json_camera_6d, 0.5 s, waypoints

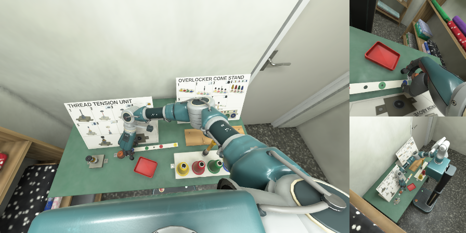R -226 175 700, 0 49 87, -41 79 -45, 29, tips 15 26 124, 24 70 125, 6 69 125, -10 40 65, -22 39 59. Base. Head -5 60. Camera 758, 0 -50 -87
{"arm": {"position": [-0.226, 0.175, 0.700], "rotation": [0.912, 0.357, -0.202, -0.410, 0.795, -0.448], "gripper": 0.029, "thumb": [0.015, 0.026, 0.124], "index": [0.024, 0.070, 0.125], "middle": [0.006, 0.069, 0.125], "ring": [-0.010, 0.040, 0.065], "little": [-0.022, 0.039, 0.059]}, "base": [0.000, 0.000, 0.000], "head": [-0.087, 1.049]}

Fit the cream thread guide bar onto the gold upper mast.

{"arm": {"position": [-0.202, 0.167, 0.693], "rotation": [0.952, -0.268, 0.150, 0.307, 0.825, -0.475], "gripper": 0.032, "thumb": [0.015, 0.023, 0.125], "index": [0.024, 0.070, 0.126], "middle": [0.006, 0.070, 0.126], "ring": [-0.010, 0.041, 0.065], "little": [-0.021, 0.039, 0.060]}, "base": [0.000, 0.000, 0.000], "head": [-0.086, 1.047]}
